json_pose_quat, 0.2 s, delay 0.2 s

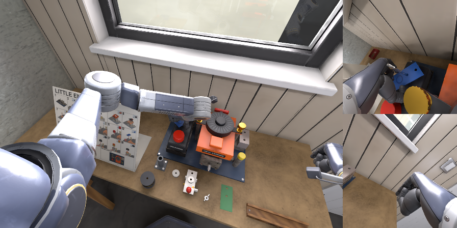R 483 -365 189, 41 -6 -91, 91 -10 41, 0, tips 21 44 80, 17 48 125, 6 44 74, -10 40 66, -22 38 60. L 540 128 104, 0 0 -100, -57 -82 0, 26, tips 17 -20 107, 16 -75 108, 6 -45 63, -10 -42 56, -22 -42 51. Base. Camera 107 23 689, 61 21 -76, 32 -95 0
{"right": {"position": [0.483, -0.365, 0.189], "rotation": [0.162, 0.729, 0.651, 0.135], "gripper": 0.000, "thumb": [0.021, 0.044, 0.080], "index": [0.017, 0.048, 0.125], "middle": [0.006, 0.044, 0.074], "ring": [-0.010, 0.040, 0.066], "little": [-0.022, 0.038, 0.060]}, "left": {"position": [0.540, 0.128, 0.104], "rotation": [0.001, 0.955, -0.297, -0.001], "gripper": 0.026, "thumb": [0.017, -0.020, 0.107], "index": [0.016, -0.075, 0.108], "middle": [0.006, -0.045, 0.063], "ring": [-0.010, -0.042, 0.056], "little": [-0.022, -0.042, 0.051]}, "base": [0.000, 0.000, 0.000]}

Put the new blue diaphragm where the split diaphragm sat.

{"right": {"position": [0.483, -0.365, 0.188], "rotation": [0.162, 0.729, 0.651, 0.134], "middle": [0.006, 0.044, 0.075]}, "left": {"position": [0.539, 0.127, 0.090], "rotation": [0.001, 0.961, -0.276, -0.001], "gripper": 0.010, "thumb": [0.017, -0.030, 0.103], "index": [0.018, -0.064, 0.104], "middle": [0.006, -0.044, 0.063], "little": [-0.021, -0.041, 0.052]}}
